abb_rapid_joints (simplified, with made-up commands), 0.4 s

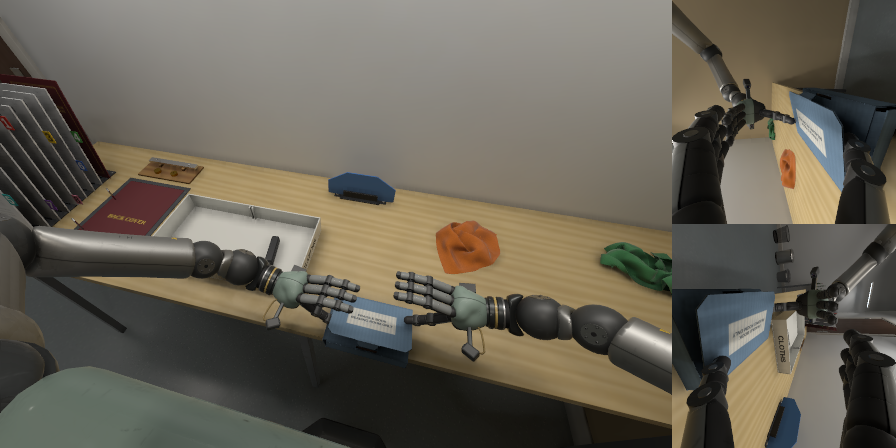R joints 50 62 -86 110 -18 30 43, 423 -62 134, 0 96 -29, 0 29 96, 126, tips 0 -73 146, 23 74 147, 0 74 147, -23 74 147. L joints 60 63 -105 109 -7 39 41, 382 75 120, -8 -97 -23, 2 23 -97, 126, tips 0 76 144, 23 -74 147, 0 -74 146, -23 -74 147. Torso joints 775. Base. Camera 129 18 699, 63 16 -76, 25 -97 0
T_ROB_R: MoveAbsJ [50.3,61.8,-85.7,109.9,-18.4,30.3,43.0], v10, fine, tool0;
T_ROB_R: g_MoveTo 126.1;
T_ROB_R: Set_thumb [0.0,-73.1,146.0];
T_ROB_R: Set_index [23.0,74.3,146.7];
T_ROB_R: Set_middle [0.0,73.7,146.8];
T_ROB_R: Set_ring [-23.0,74.2,147.0];
T_ROB_L: MoveAbsJ [60.0,63.0,-105.4,109.1,-7.3,38.7,40.9], v10, fine, tool0;
T_ROB_L: g_MoveTo 126.1;
T_ROB_L: Set_thumb [0.0,76.1,144.2];
T_ROB_L: Set_index [23.0,-74.2,146.6];
T_ROB_L: Set_middle [0.0,-74.0,146.4];
T_ROB_L: Set_ring [-23.0,-73.8,146.5];
Set_torso [775.2];
Set_base [0.0,0.0,0.0];

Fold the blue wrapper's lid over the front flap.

T_ROB_R: MoveAbsJ [49.7,61.8,-85.9,109.8,-18.1,30.2,42.6], v20, fine, tool0;
T_ROB_R: g_MoveTo 125.8;
T_ROB_R: Set_thumb [0.0,-78.6,144.0];
T_ROB_R: Set_index [23.0,74.2,146.7];
T_ROB_R: Set_middle [0.0,73.4,147.4];
T_ROB_L: MoveAbsJ [58.7,71.3,-106.5,115.9,-7.1,36.4,35.2], v150, fine, tool0;
T_ROB_L: Set_thumb [0.0,88.5,138.4];
T_ROB_L: Set_index [23.0,-73.6,146.6];
T_ROB_L: Set_middle [0.0,-73.6,146.5];
T_ROB_L: Set_ring [-23.0,-73.7,146.6];
Set_base [0.0,0.2,0.0];
